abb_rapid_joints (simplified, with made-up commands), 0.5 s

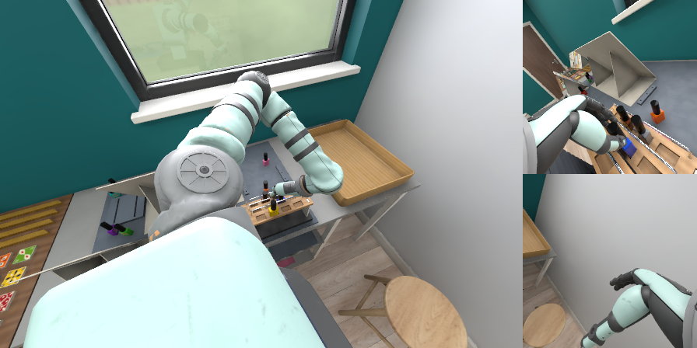R joints 117 73 -75 100 -120 102 -158, 494 -200 558, 0 0 -100, 100 0 0, 81, tips 13 -10 103, 18 89 104, 3 90 105. L joints 76 68 -103 123 129 -119 -89, 273 344 155, 10 30 -95, 89 -44 -5, 22, tips 14 -21 105, 19 -56 106, 3 -56 106. Torso joints 309. Base. Head 60 48. Camera 65 69 674, 29 58 -76, 86 -50 -6
T_ROB_R: MoveAbsJ [116.9,72.8,-75.3,99.8,-120.3,102.1,-157.6], v10, fine, tool0;
T_ROB_R: g_MoveTo 80.6;
T_ROB_R: Set_thumb [12.6,-10.4,103.3];
T_ROB_R: Set_index [17.8,89.0,104.3];
T_ROB_R: Set_middle [3.4,89.6,105.3];
T_ROB_L: MoveAbsJ [76.2,68.4,-103.5,123.4,128.9,-118.9,-88.7], v10, fine, tool0;
T_ROB_L: g_MoveTo 21.9;
T_ROB_L: Set_thumb [14.4,-21.3,105.0];
T_ROB_L: Set_index [18.9,-56.0,105.7];
T_ROB_L: Set_middle [3.3,-55.8,105.6];
Set_torso [308.6];
Set_base [0.0,0.0,0.0];
Set_head [59.9,48.0];

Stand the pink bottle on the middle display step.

T_ROB_L: MoveAbsJ [78.9,72.9,-102.7,122.2,134.9,-118.5,-89.5], v50, fine, tool0;
T_ROB_L: g_MoveTo 29.4;
T_ROB_L: Set_thumb [12.9,-18.1,104.9];
T_ROB_L: Set_index [18.3,-60.2,105.8];
T_ROB_L: Set_middle [3.3,-61.0,105.6];
Set_base [0.1,0.0,0.0];
Set_head [59.8,47.9];
